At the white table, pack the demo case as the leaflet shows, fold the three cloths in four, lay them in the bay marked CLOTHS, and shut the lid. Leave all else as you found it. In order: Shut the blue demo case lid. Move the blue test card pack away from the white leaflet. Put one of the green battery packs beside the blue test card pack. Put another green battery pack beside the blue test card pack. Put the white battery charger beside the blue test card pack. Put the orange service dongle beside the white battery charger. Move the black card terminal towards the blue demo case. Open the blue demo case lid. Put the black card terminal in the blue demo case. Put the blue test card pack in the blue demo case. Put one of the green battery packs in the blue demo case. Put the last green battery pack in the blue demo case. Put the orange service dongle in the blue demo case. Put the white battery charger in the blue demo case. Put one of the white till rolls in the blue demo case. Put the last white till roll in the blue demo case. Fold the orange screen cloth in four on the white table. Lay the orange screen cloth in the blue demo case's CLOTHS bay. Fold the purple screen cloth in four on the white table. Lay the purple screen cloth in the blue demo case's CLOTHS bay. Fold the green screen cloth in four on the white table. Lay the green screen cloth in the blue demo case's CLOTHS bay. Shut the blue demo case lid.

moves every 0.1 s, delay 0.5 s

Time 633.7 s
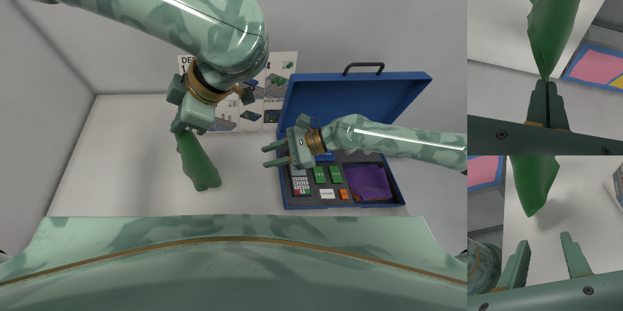C563 R522621308418558500499500600039e623563270 L470580305443582500501500400001e433511310 E500563

hold
hold
hold
hold
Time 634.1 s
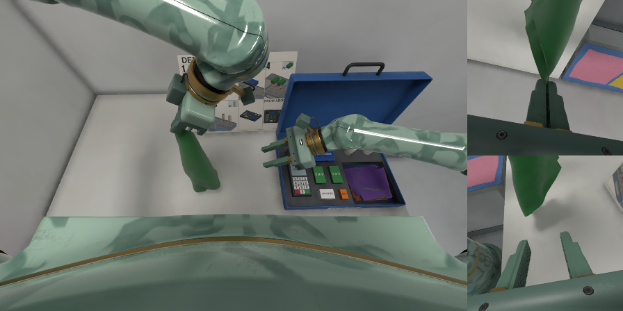C563 R522621308418558500499500600039e623563270 L470580305443582500501500400001e433511310 E500563

hold
hold
hold
hold
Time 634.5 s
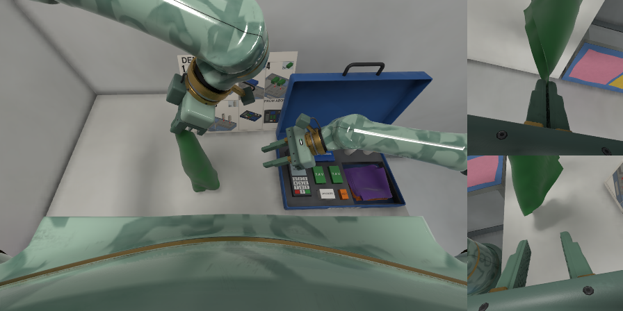C563 R522621308418558500499500600039e623563270 L470580305443582500501500400001e433511310 E500563

hold
hold
hold
hold
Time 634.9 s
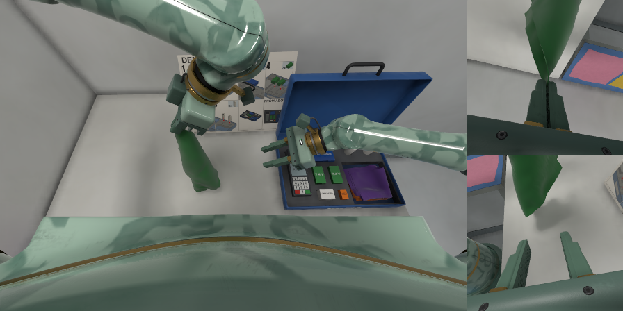C563 R522621308418558500499500600039e623563270 L470580305443582500501500400001e433511310 E500563

hold
hold
hold
hold
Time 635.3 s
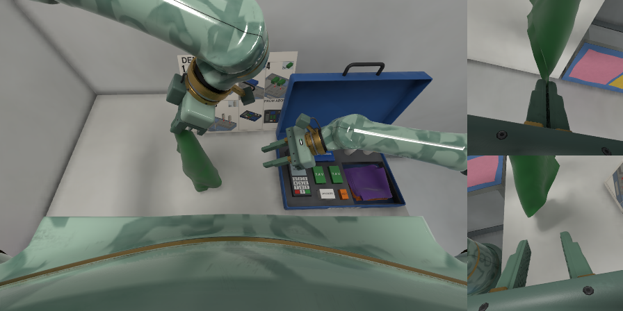C563 R522621308418558500499500600039e623563270 L470580305443582500501500400001e433511310 E500563

hold
hold
hold
L500500500500502500500
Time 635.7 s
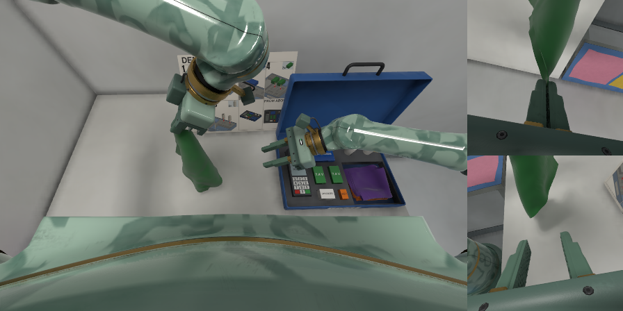C563 R522621308418558500499500600039e623563270 L470580305443582500501500400001e433511310 E500563

L500500500500504500500
L501500500500506499500
L501499501500509499500
L501499501500512499500
L501500501499515499500e500497499
L502500502499516499500
L502499502500516499500
L501499501500516498500
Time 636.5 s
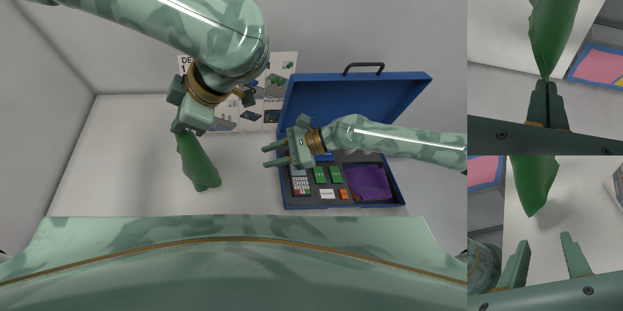C563 R522621308418558500499500600039e623563270 L470580305443582503495500400001e433512310 E500563

L501500502500517498500
L502500502500517499500
L502499501499516499500e496502499
L502500501499516499500
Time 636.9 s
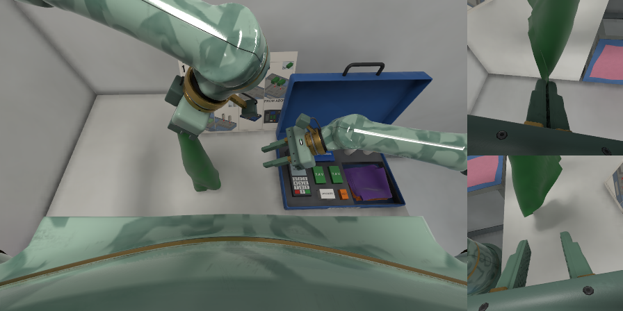C563 R522621308418558500499500600039e623563270 L471580306446583514474499403001e433511310 E500563

L502500502499517499500
L501499502499516499500
L501500502499516499500
L502500501499516499500
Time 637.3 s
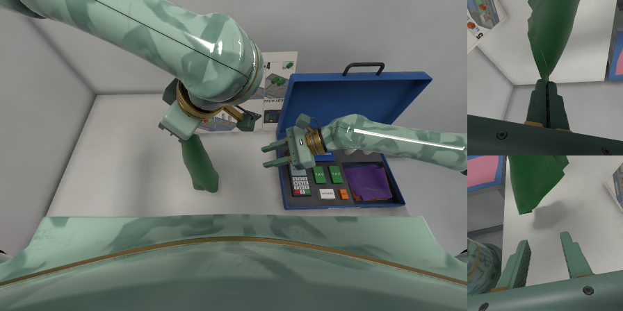C563 R523621308418558500499500600039e623563270 L472580307454584527450500413001e430514311 E500563

L502500501500517499500
L501500502499516500500
L501500502499516500500
L502500502499517499500
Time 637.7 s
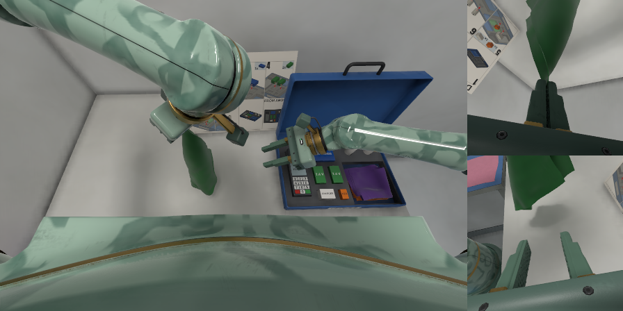C563 R522621308418558500499500600039e623562270 L473579308463586536430500429001e426517310 E500563

L502499501499516499500e484515497
L501499501499516500500
L501500502499516500500
L501501502499516500500
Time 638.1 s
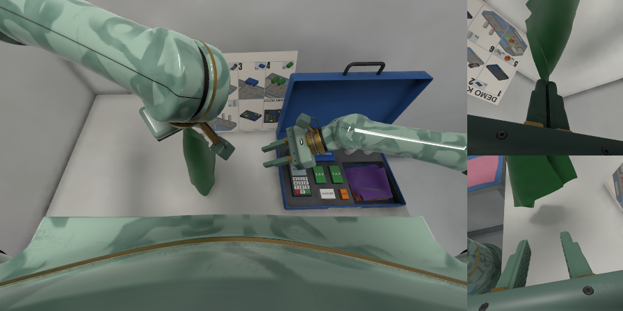C563 R522621308418558500500500600039e623562270 L474580309474587542414500448001e420523311 E500563

L502500502499517500500
L502500501498517500500
L501500501498516500500
L501500502499516500500e487519491
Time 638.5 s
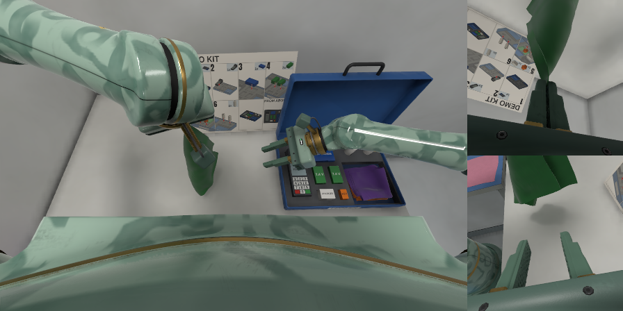C563 R523621308418558500499500600039e623563270 L474580309485588546405500469001e414531309 E500563

L502500502499516500500
L502500501499517500500
L502500501499517500500
L502500502499517501500
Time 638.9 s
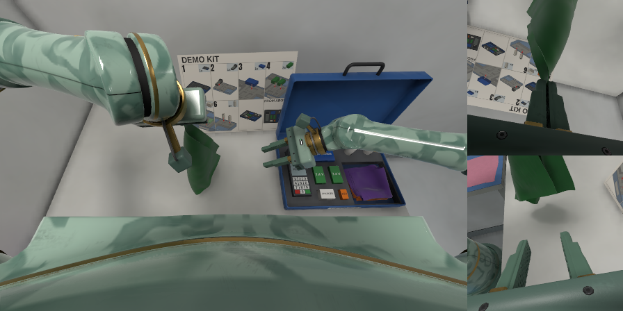C563 R522621308418558500500500600039e623563270 L475580310497589546400500494001e408541307 E500563

L502499502499516501500
L502500501499516500500
L502500501499517500500
L502500502499517501500e500517492
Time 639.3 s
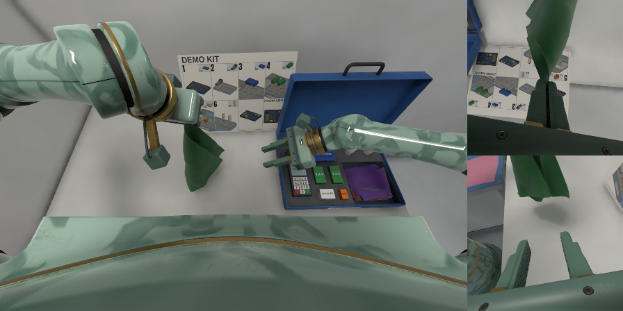C563 R522621308418558500500500600039e623563270 L476580311508590543402500519001e403550303 E500563

L502500502499517501500
L502500501499517501500
L501500501499516501500
L502500501499516501500
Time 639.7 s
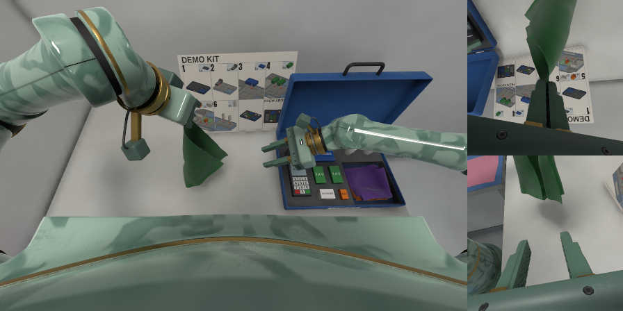C563 R522621308418558500500500600039e623563270 L477580312519591538411500546001e400558298 E500563

L502499502499515501500e505509498
L501500501499513501500
L501500501499510501500
L501499500500507501500
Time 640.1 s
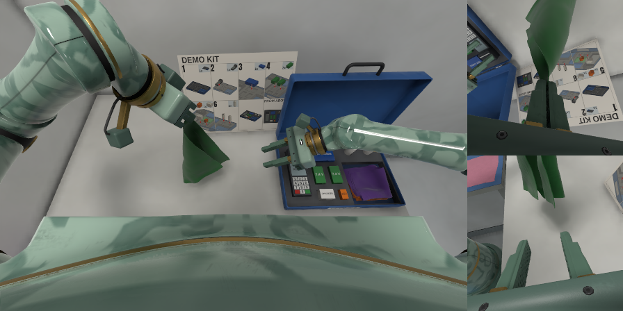C563 R522621308418558500500500600039e623563270 L478580313527592530426500567001e400565295 E500563

L501499500500504500500
L500500500500502500500
hold
hold
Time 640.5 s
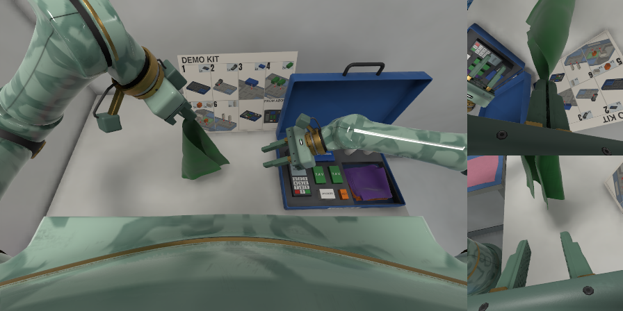C563 R522621308418558500500500600039e623563270 L479580314531592522441500581001e401569294 E500563

hold
hold
hold
hold
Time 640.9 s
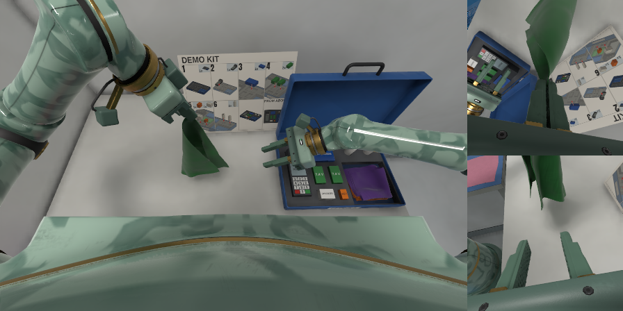C563 R522621308418558500499500600039e623563270 L479580314533593519450500586001e401569294 E500563

hold
hold
hold
hold
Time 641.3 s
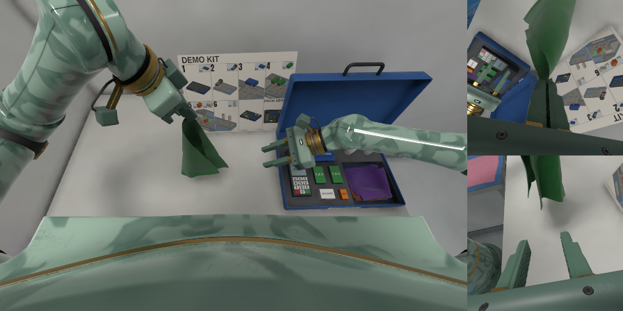C563 R522621308418558500499500600039e623563270 L479580314532593519450500586001e401569294 E500563

hold
hold
hold
hold
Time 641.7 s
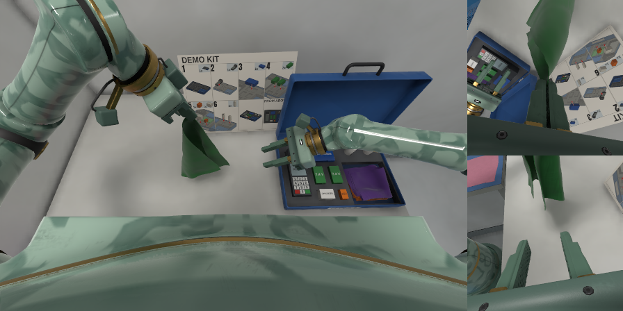C563 R522621308418558500499500600039e623563270 L479580314532593519450500586001e401569294 E500563

hold
hold
hold
hold
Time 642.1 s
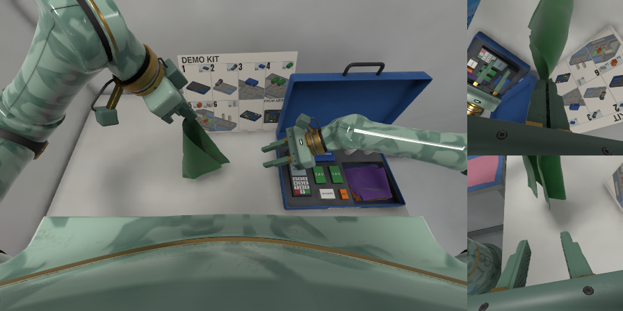C563 R522621308418558500499500600039e623563270 L479580314532593519450500586001e401569294 E500563

hold
hold
hold
hold
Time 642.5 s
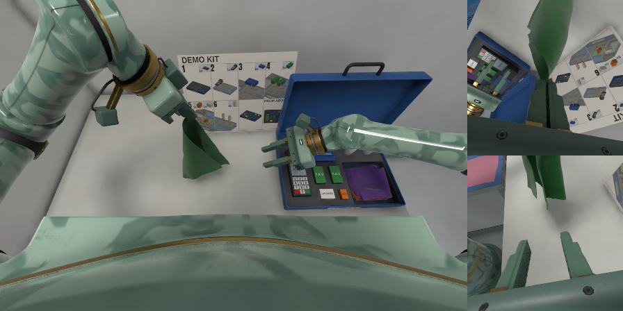C563 R522621308418558500499500600039e623563270 L479580314532593519450500586001e401569294 E500563

hold
hold
hold
hold
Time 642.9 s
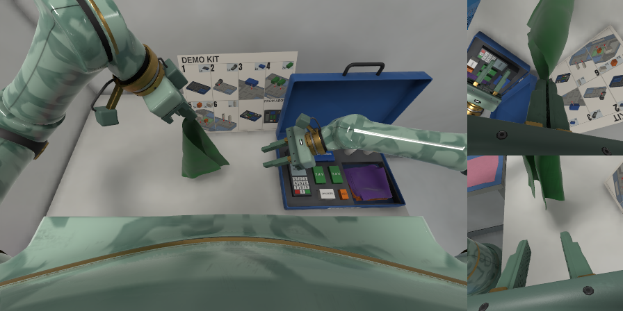C563 R522621308418558500499500600039e623563270 L479580314532593519450500586001e401569294 E500563

hold
hold
hold
hold
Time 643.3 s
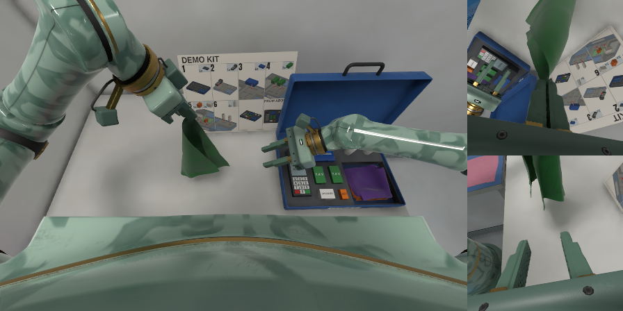C563 R522621308418558500499500600039e623563270 L479580314532593519450500586001e401569294 E500563

hold
hold
hold
hold
hold
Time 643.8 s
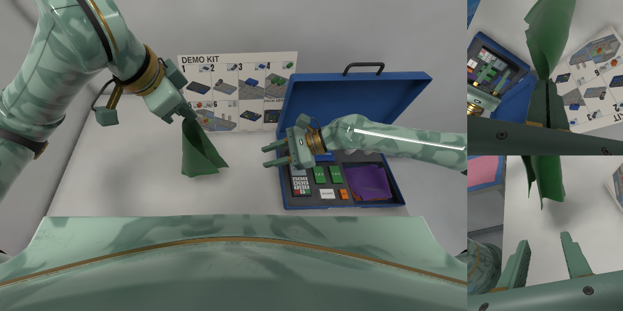C563 R522621308418558500499500600039e623563270 L479580314532593519450500586001e401569294 E500563

hold
hold
hold
hold
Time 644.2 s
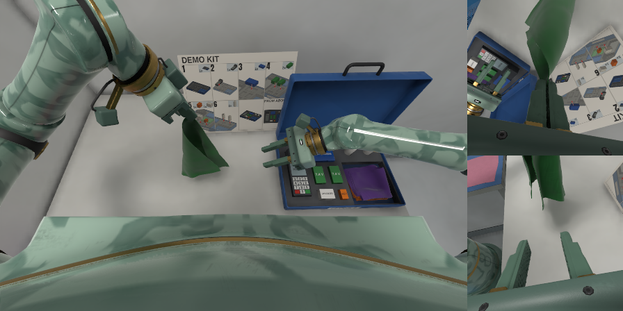C563 R522621308418558500499500600039e623563270 L479580314532593519450500586001e401569294 E500563

hold
hold
hold
R499500499500500501500
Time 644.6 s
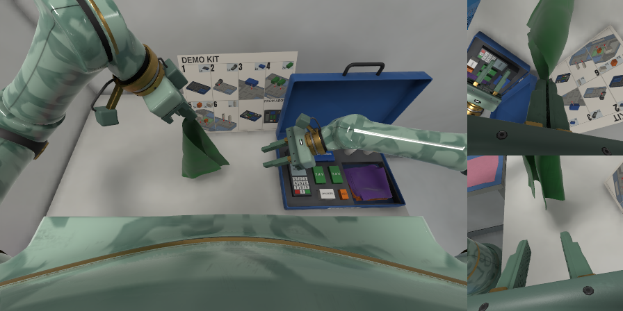C563 R522621308418558500499500600039e623563270 L479580314532593519450500586001e401569294 E500563

R496500498500501502500
R492500496500503504494
R485501492501505507500
R479502490501507510494
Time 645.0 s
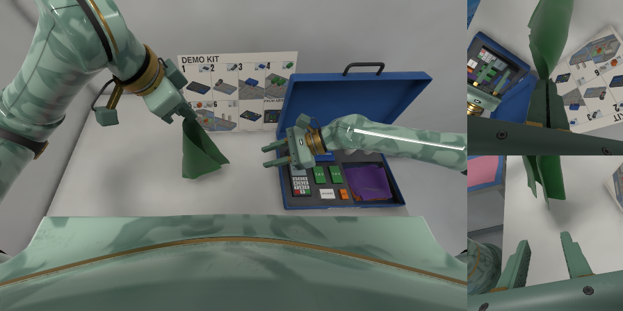C563 R522621308418558500499500600039e623563270 L479580314532593519450500586001e401569294 E500563

R476502489501508511500
R476503490501507510500
R476505494500505508500
R478506497500503505496
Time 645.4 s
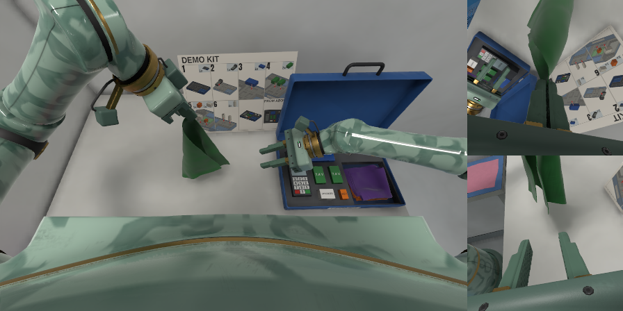C563 R520622307416554502503500600033e623564269 L479580314532593519450500586001e401569294 E500563

R481506500e487508512
R482507502
R482507503
R484506502
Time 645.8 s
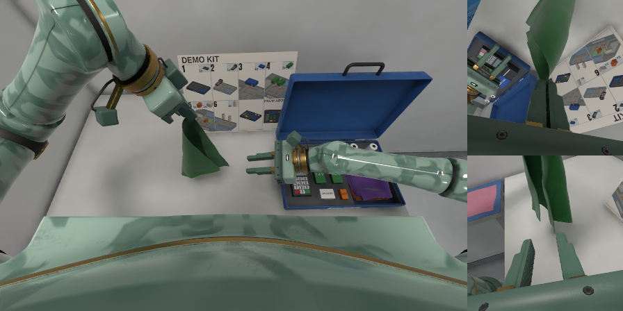C563 R509623303409540512513500599029e620573266 L479580314532593519450500586001e401569294 E500563

R489505501
R493503501
R497502500
hold
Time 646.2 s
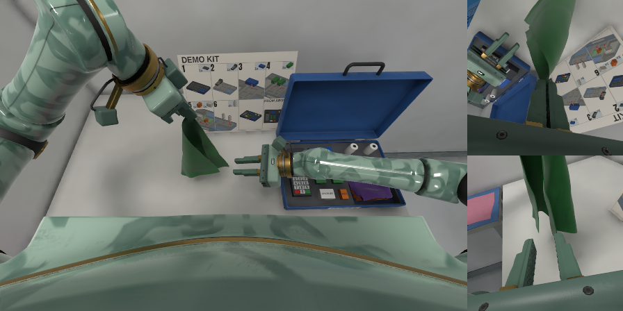C563 R501626303408537514515500599025e614578270 L479580314532593519450500586001e401569294 E500563

hold
hold
hold
hold
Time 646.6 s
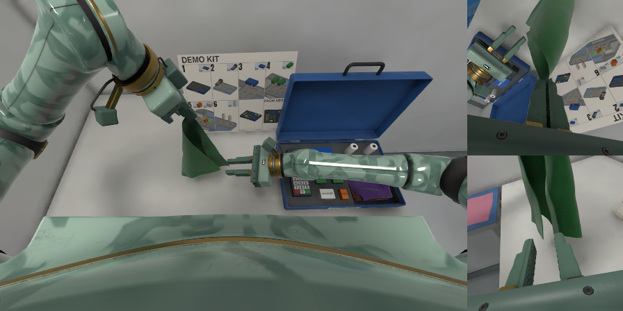C563 R496628304408538514515500599025e609579275 L479580314532593519450500586001e401569294 E500563

hold
R498501498500500500496
R496502496
R493503497
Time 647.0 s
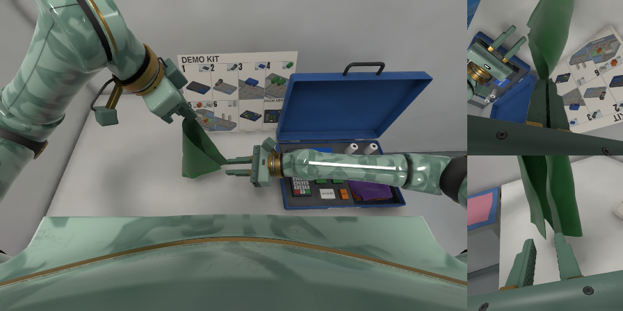C563 R496628304408538514515500599025e609579275 L479580314532593519450500586001e401569294 E500563

R490504500
R488504502
R488504501
R489505502
R491505502
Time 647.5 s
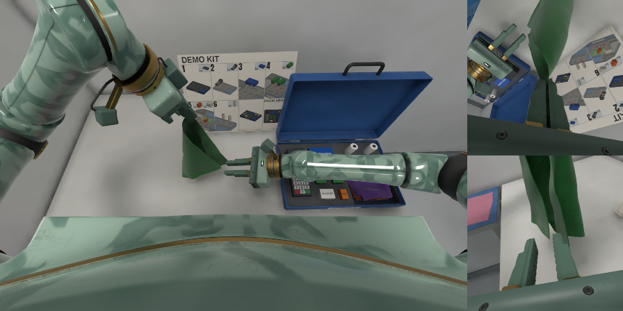C563 R494629303408538514515500599021e609578276 L479580314532593519450500586001e401569294 E500563

R494502501
hold
hold
hold
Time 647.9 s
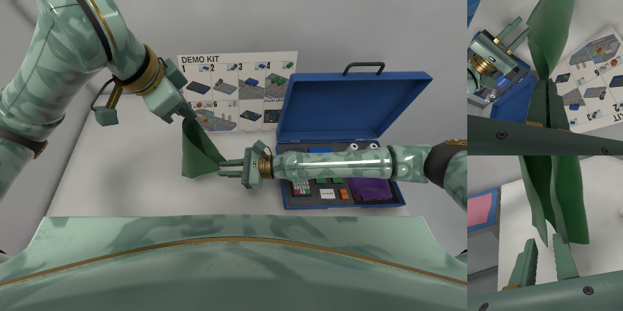C563 R489631304408537514515500599021e604578282 L479580314532593519450500586001e401569294 E500563

hold
hold
hold
hold
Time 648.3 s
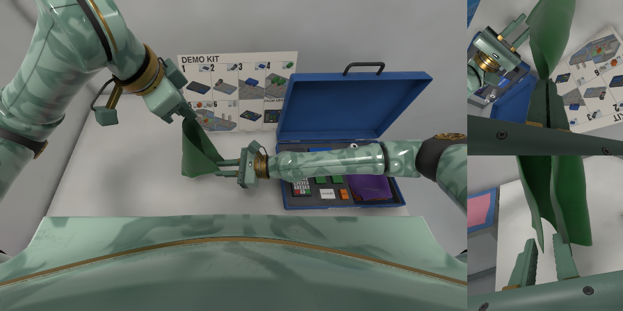C563 R487632304408538514515500599021e601577285 L479580314532593519450500586001e401569294 E500563

hold
hold
hold
hold
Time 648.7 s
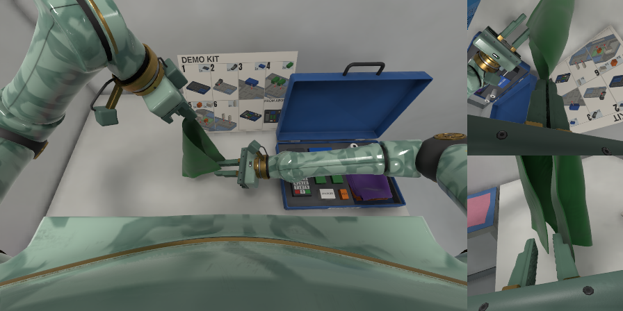C563 R487632304408538514515500599021e601577285 L479580314532593519450500586001e401569294 E500563

hold
hold
hold
hold
hold
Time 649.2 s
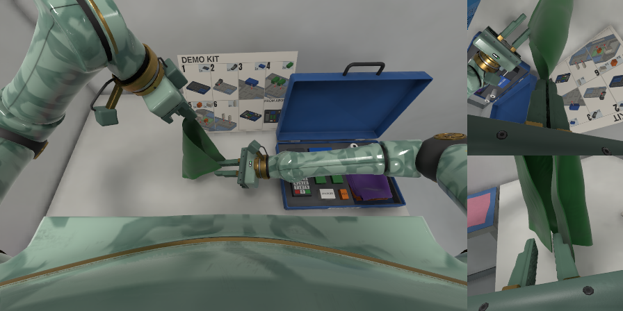C563 R487632304408538514515500599021e601577285 L479580314532593519450500586001e401569294 E500563

hold
hold
hold
hold
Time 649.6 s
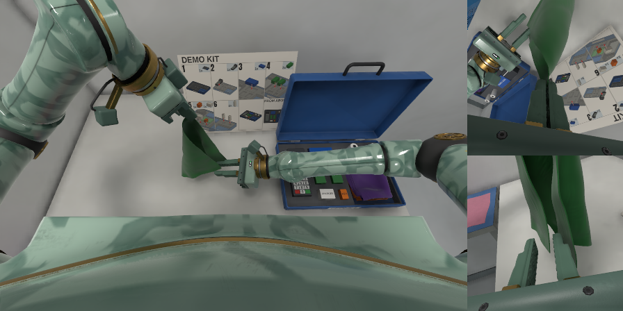C563 R487632304408538514515500599021e601577285 L479580314532593519450500586001e401569294 E500563

hold
hold
R500500499500500500489
hold
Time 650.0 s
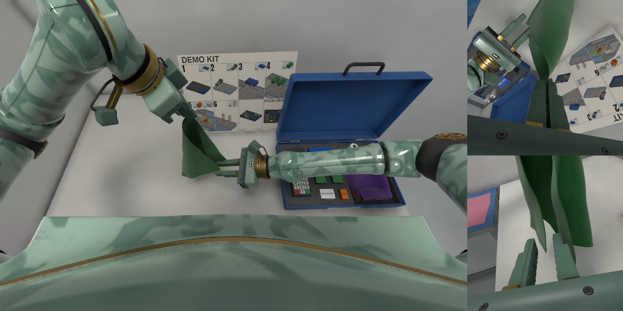C563 R487632304408538514515500599021e601577285 L479580314532593519450500586001e401569294 E500563

hold
hold
R500500500500500500490
hold
hold
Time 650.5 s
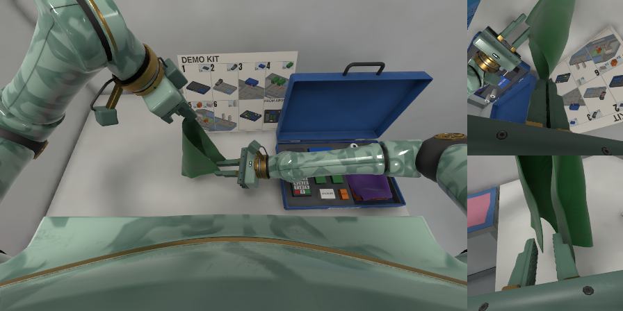C563 R487632304408538514515500599021e601577285 L479580314532593519450500586001e401569294 E500563

hold
hold
hold
hold
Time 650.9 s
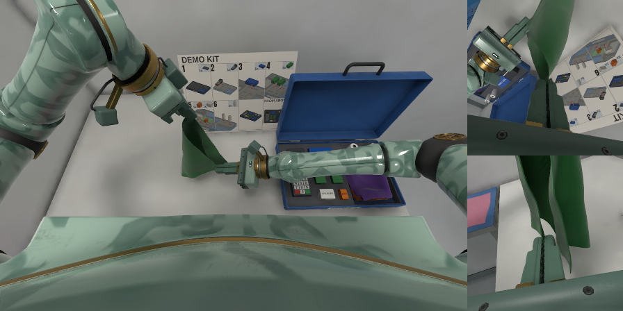C563 R487632304408538514515500599002e601577285 L479580314532593519450500586001e401569294 E500563

hold
hold
hold
hold
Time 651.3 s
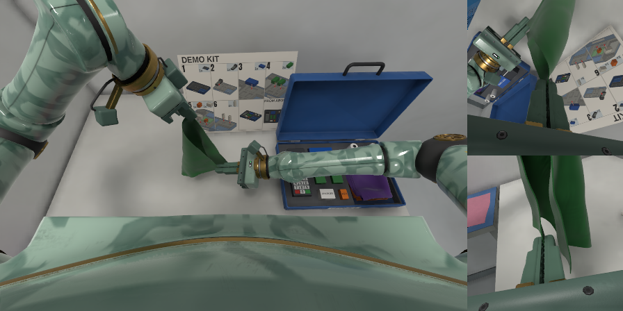C563 R487632304408538514515500599002e601577285 L479580314532593519450500586001e401569294 E500563

hold
hold
hold
Re500501498
Re501502497
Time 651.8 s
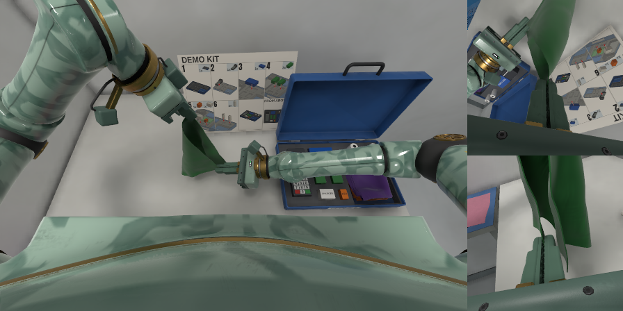C563 R487632304408538514515500599002e601577285 L479580314532593519450500586001e401569294 E500563

R500499499
hold
hold
hold
hold
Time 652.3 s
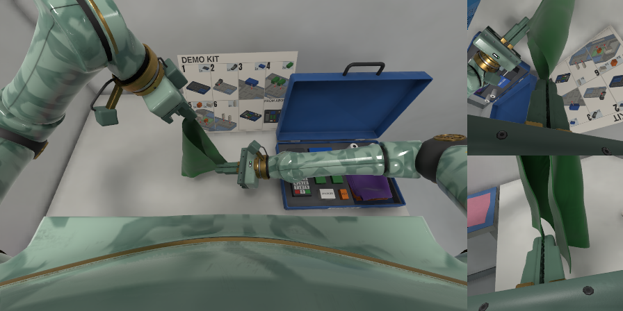C563 R487632304408538514515500599002e601578284 L479580314532593519450500586001e401569294 E500563

hold
hold
R499499500500498500500 L500500499500498500500
R501499500500495499500 L500500499500496500500
